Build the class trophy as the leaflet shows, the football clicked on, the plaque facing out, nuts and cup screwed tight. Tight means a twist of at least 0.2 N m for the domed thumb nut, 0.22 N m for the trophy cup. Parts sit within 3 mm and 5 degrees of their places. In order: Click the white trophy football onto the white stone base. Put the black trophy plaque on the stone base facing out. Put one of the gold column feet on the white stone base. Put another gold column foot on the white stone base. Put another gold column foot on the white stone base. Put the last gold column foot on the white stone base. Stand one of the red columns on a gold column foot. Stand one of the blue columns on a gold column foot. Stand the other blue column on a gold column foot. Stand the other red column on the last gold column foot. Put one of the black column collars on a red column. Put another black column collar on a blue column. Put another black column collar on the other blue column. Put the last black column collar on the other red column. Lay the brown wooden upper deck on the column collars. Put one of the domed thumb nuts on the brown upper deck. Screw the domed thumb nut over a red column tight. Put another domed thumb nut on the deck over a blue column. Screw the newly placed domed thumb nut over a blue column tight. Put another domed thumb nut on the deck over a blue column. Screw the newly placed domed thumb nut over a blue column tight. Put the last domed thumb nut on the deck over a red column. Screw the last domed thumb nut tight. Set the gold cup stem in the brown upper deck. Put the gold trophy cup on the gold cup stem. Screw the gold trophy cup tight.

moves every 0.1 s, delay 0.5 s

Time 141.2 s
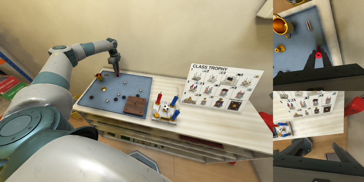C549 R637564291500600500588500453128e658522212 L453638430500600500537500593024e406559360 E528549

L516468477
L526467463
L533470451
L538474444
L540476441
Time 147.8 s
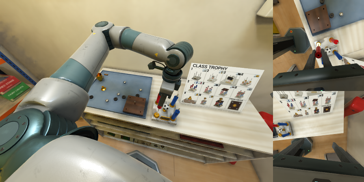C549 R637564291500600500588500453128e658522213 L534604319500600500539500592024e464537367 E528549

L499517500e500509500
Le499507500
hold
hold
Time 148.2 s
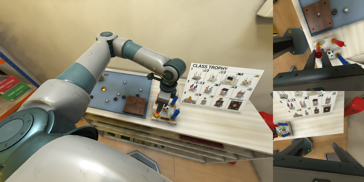C549 R637564291500600500588500453128e657522213 L534619319500600500539500592024e464548368 E528549

hold
L498500499
hold
L499500499500500500515
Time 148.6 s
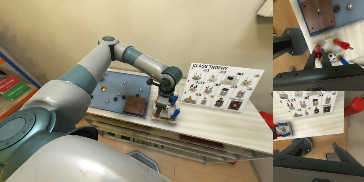C549 R637563291500600500588500453128e657521213 L534626319500600500539500592024e465552368 E528549

L499499500500500500511
hold
hold
hold
hold
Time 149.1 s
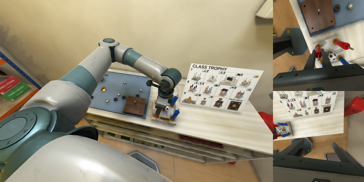C549 R637565291500600500588500453128e658522213 L534627319500600500539500592024e464554368 E528549

L499493499
L499485499
L499469499
L498454500
L496443503500503500500
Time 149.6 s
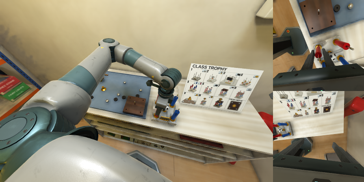C549 R637565291500600500588500453128e658522213 L534627319500600500539500592035e464554368 E528549

L492440509500508500500
L483451523500520500500
L473469536500532501500
L467497545499539501500e448507503
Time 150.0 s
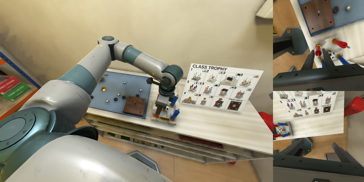C549 R637565291500600500588500453128e658522213 L534622319500600500539500592035e464551368 E528549

L465521548500541501510
L466538548500541500500
L467544547500541500500
L467546546500541500500
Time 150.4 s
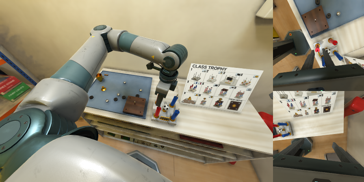C549 R637565291500600500588500453128e657522213 L531605324501600501550499587035e460540368 E528549

L467547546501541500500
L467547545501540500500
L468545544501539500500e464519492
L471540540501535500500
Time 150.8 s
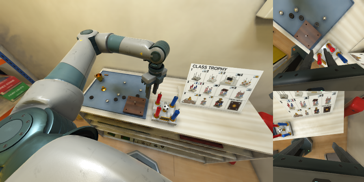C549 R637565291500600500588500453128e658522213 L521611339500600500583500556045e443545369 E528549

L475536535501531500500
L481531526501523500500
L487528518501516500500
L492522510501509500500
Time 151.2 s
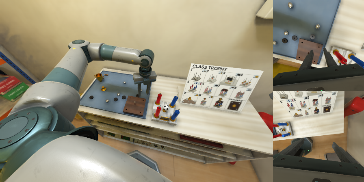C549 R637565291500600500588500453128e658522213 L511626354500600499599500515045e428555367 E528549

L496515504
L498508501
hold
hold
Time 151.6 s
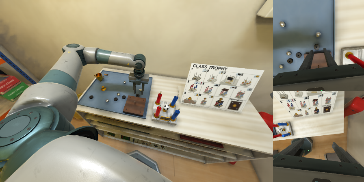C549 R637564291500600500588500453128e658522213 L503637365500600499598500482045e419559365 E528549

hold
hold
hold
hold
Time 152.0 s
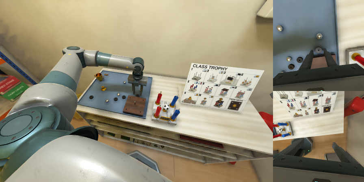C549 R637564291500600500588500453128e658522213 L502642366500600500597500477045e418561364 E528549

L500500499
hold
hold
L500504499
L500510499
L500514499
L499515498
L499511498
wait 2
